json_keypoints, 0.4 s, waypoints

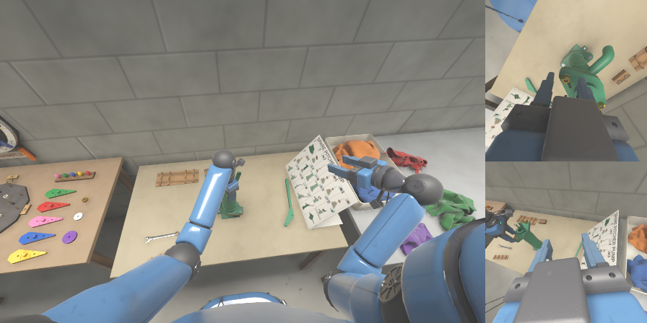R 475 -376 509, 79 36 -50, 42 -91 0, 60. L 528 5 294, 0 0 -100, 84 54 0, 46. Base. Camera 106 -9 1024, 63 -7 -78, -11 -99 0
{"right": {"points": [380.4, -419.3, 569.1, 458.0, -339.5, 509.1, 491.6, -411.7, 509.5]}, "left": {"points": [527.3, 5.1, 414.1, 555.5, 22.7, 294.1, 499.6, -12.6, 294.0]}, "base": [0.0, 0.0, 0.000]}

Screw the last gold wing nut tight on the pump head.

{"right": {"points": [381.0, -419.5, 569.8, 458.0, -339.8, 509.1, 491.8, -411.2, 509.5]}, "left": {"points": [526.9, 5.2, 413.9, 545.3, 26.9, 294.0, 508.7, -16.5, 293.9]}, "base": [-0.3, -0.3, 0.000]}
